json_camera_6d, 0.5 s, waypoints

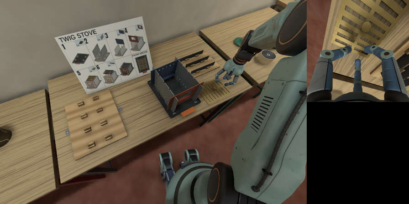R 404 -124 732, 0 47 88, -42 -80 43, 37, tips 0 -26 147, 23 13 147, -23 13 146. Camera 615, 0 -47 -88
{"arm": {"position": [0.404, -0.124, 0.732], "rotation": [-0.907, 0.370, -0.200, -0.421, -0.801, 0.426], "gripper": 0.037, "thumb": [0.000, -0.026, 0.147], "index": [0.023, 0.013, 0.147], "middle": [-0.023, 0.013, 0.146]}}

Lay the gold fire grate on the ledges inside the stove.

{"arm": {"position": [0.366, -0.105, 0.701], "rotation": [-0.896, 0.388, -0.217, -0.444, -0.793, 0.416], "gripper": 0.038, "thumb": [0.000, -0.027, 0.147], "index": [0.024, 0.013, 0.146], "middle": [-0.023, 0.013, 0.146]}}
